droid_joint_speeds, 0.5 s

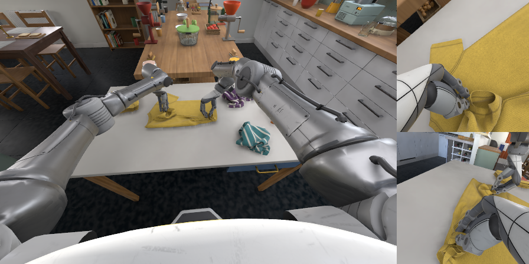R joints 88 15 -143 25 -161 -81 -85, 682 -115 838, -39 0 -92, 0 100 0, 0, tips 18 46 132, 24 62 135, 6 60 134, -11 56 132. L joints 67 27 -61 58 66 -81 41, 752 147 836, -51 0 -86, -86 1 51, 0, tips 19 -52 132, 28 -62 137, 6 -52 133, -11 -51 132. Torso joints 721. Base. Camera 132 -6 1411, 60 -5 -80, -9 -100 0

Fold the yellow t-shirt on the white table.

[0.14, 0.09, -0.06, 0.40, 0.07, 0.27, -0.15, 1.00, 0.000, 0.000, 0.000, 0.000, 0.000, 0.000, 0.000, 0.000, 0.000, 0.000, 0.000, 0.000, -0.05, 0.04, 0.00, 0.13, -0.04, -0.02, 0.07, 1.00, 0.000, 0.000, 0.002, 0.000, 0.000, 0.000, 0.000, 0.000, 0.000, 0.000, 0.000, 0.000, 0.000, 0.000, 0.000, 0.000]
